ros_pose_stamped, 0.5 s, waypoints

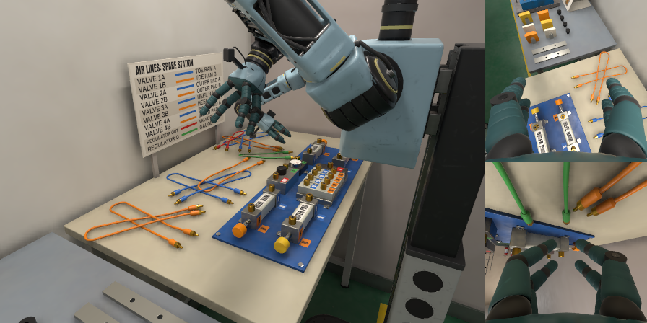R 445 -384 81, -67 -42 -61, 54 -84 0, 26, tips 18 -21 131, 19 21 131, -19 21 131, -19 -21 131. L 347 201 314, 22 60 -77, 94 -35 0, 112, tips 19 66 131, 19 -66 131, -19 -66 131, -19 66 131. Base. Camera -11 738 495, 47 -79 -40, -86 -50 -2
right_pose: {position: {x: 0.4445, y: -0.3845, z: 0.0815}, orientation: {x: 0.862, y: 0.252, z: -0.423, w: 0.121}}
right_gripper: {position: 0.0259}
right_thumb: {thumb_x: 0.0184, thumb_y: -0.0210, thumb_z: 0.1307}
right_index: {index_x: 0.0186, index_y: 0.0211, index_z: 0.1314}
right_middle: {middle_x: -0.0186, middle_y: 0.0215, middle_z: 0.1309}
right_ring: {ring_x: -0.0186, ring_y: -0.0212, ring_z: 0.1308}
left_pose: {position: {x: 0.3466, y: 0.2013, z: 0.3140}, orientation: {x: -0.771, y: -0.537, z: -0.281, w: 0.195}}
left_gripper: {position: 0.1117}
left_thumb: {thumb_x: 0.0186, thumb_y: 0.0661, thumb_z: 0.1311}
left_index: {index_x: 0.0186, index_y: -0.0661, index_z: 0.1310}
left_middle: {middle_x: -0.0186, middle_y: -0.0661, middle_z: 0.1310}
left_ring: {ring_x: -0.0186, ring_y: 0.0661, ring_z: 0.1310}
base: {forward: 0.0000, left: 0.0000, turn_left: 0.000}

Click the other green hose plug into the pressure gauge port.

right_pose: {position: {x: 0.4369, y: -0.3904, z: 0.0594}, orientation: {x: 0.862, y: 0.252, z: -0.422, w: 0.122}}
right_gripper: {position: 0.0000}
right_thumb: {thumb_x: 0.0184, thumb_y: -0.0110, thumb_z: 0.1276}
right_index: {index_x: 0.0186, index_y: 0.0072, index_z: 0.1267}
right_middle: {middle_x: -0.0186, middle_y: 0.0083, middle_z: 0.1265}
right_ring: {ring_x: -0.0186, ring_y: -0.0080, ring_z: 0.1264}
left_pose: {position: {x: 0.3464, y: 0.2012, z: 0.3140}, orientation: {x: -0.771, y: -0.537, z: -0.281, w: 0.196}}
base: {forward: -0.0001, left: -0.0002, turn_left: 0.000}
